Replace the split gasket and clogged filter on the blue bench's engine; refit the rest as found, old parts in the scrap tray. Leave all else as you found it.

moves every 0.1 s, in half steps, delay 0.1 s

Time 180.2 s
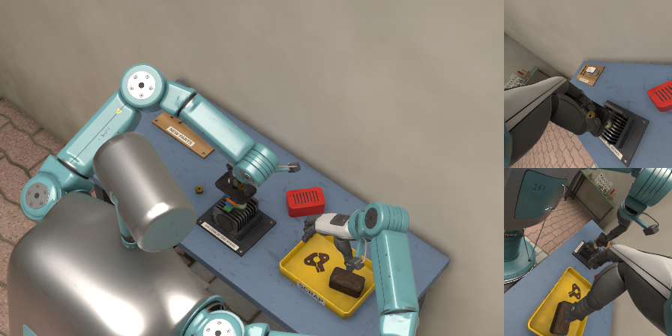C552 R538876492500600501425499566096t515489623i521604624m504604625e557841409 L493880539500600500522500402012t517469624i521442625m504441625e440810551

L499498498500622500500t499480493i499513495m501508497
L497500499500622500500
L496500498500620500500t498481493e406520571
L496500498500618500500
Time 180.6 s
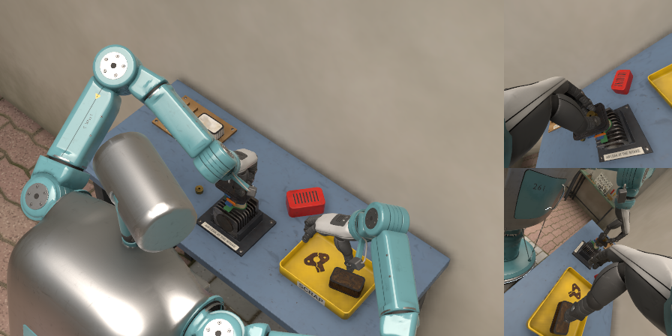C552 R538876492500600501425499566096t515489623i521604624m504604625e557841409 L493880538500600500438500421011t518468624i521443625m504441625e424812564

L496500501498618501500e405546562
L496500501498612501500
L495500503497600499500t497481494m500509496e434546538
L495500503497592499500
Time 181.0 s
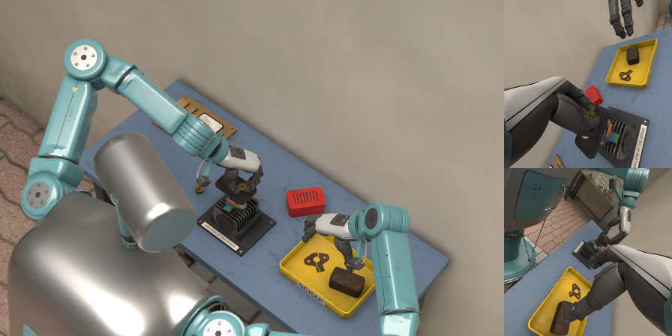C552 R538876492500600501425499566096t515489623i521604624m504604625e557842409 L493880538499600500400499491011t517468624i521442625m504441626e408821575

L497500502499588498500
L498500504500586500500t497482494e501576523
L499500506498586501500e522602521
L499500506497596502500e541600511
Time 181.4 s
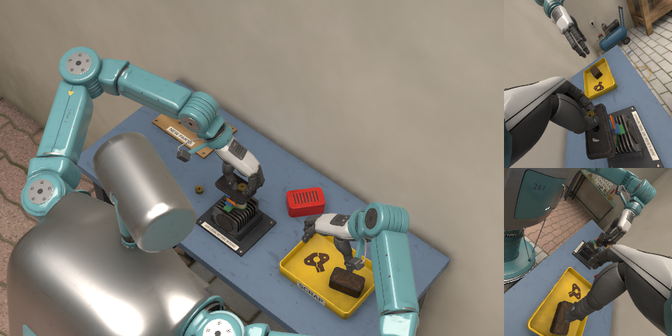C552 R538876492500600501425499566096t515489623i521604624m504604625e557842409 L492880538500600501411499545011t516468624i521443625m504440626e406830579

L497500507498608501500
L499500506498616501500
L500500507498620501500t497482493m501510495
L502500506498622501500e601496456
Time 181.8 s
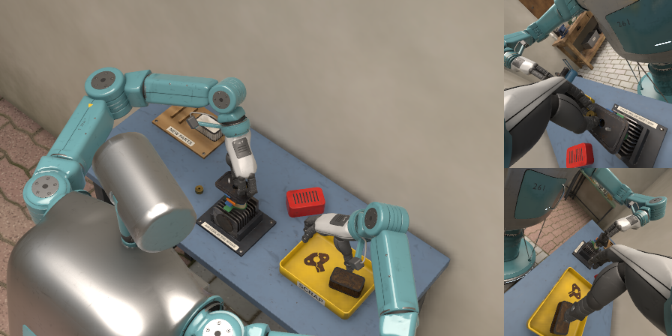C552 R538876492500600500425500566096t515489623i521604624m504604625e557841409 L492880538500600500481500598011t516468624i521442625m504440626e423847576

L501500504501622502500
L502500503501620502500e593458437
L502500503499620503500e584440431
L504500502501620502500e570424426
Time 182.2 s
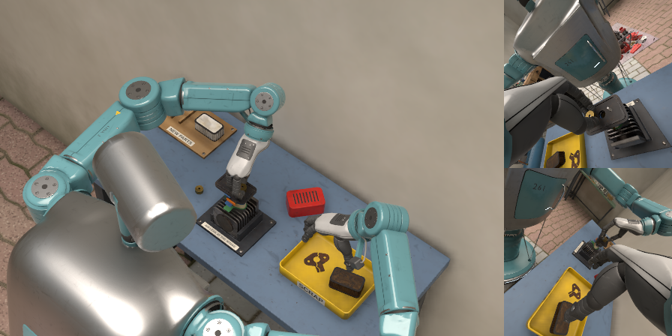C552 R538875492500600500425500566096t515489623i521604624m504604625e557841409 L491880539500600500564500577011t515468624i521444625m504440625e442839564

L506500501501618502500t498481494i500511496e553412421
L504498499500616500500e539414425
L503498501500616500500t498483494i499509496m500509496e521434442
L502500499501588502500t499492498i499504499m500504499
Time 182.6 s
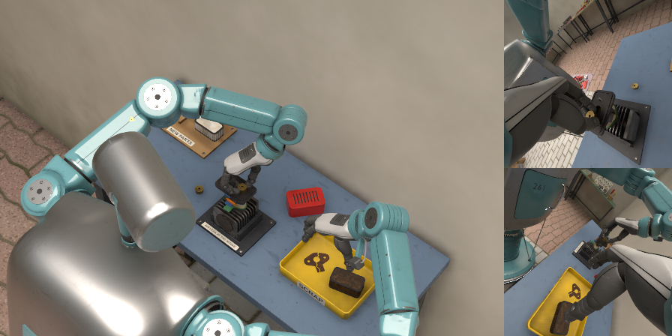C552 R538876492500600500425500566096t515489623i521604624m504604625e557841409 L492880540501600500599499513011t515469624i522445625m504440625e449826553

L501498497501544502500t501500500i499499500m500499500
Lt500501500i500498500
L499496498500498500500i500498500m500498500
L501492497500484500500t499501500i500498500m500497500e500490493
